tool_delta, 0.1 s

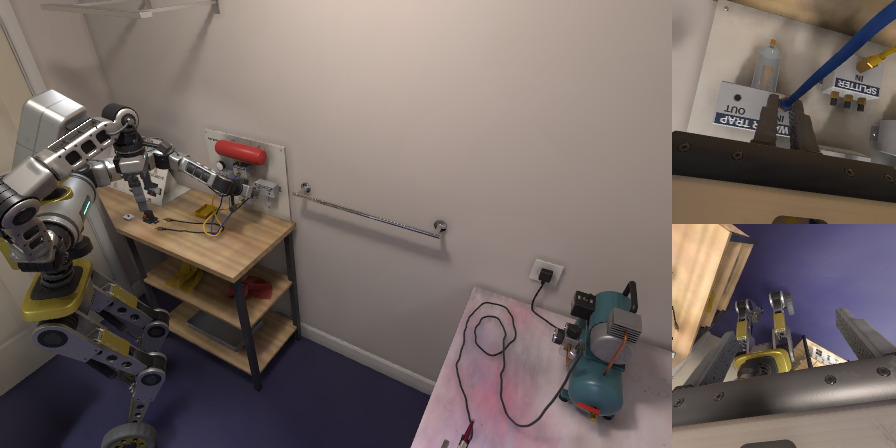R -508 527 897, 0 100 0, 28 0 -96, 110. L -356 848 1455, 39 59 71, -87 0 49, 14. Base. Camera 1784, -1 57 82, 100 1 0

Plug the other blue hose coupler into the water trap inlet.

R500500500 L498500503500500500486
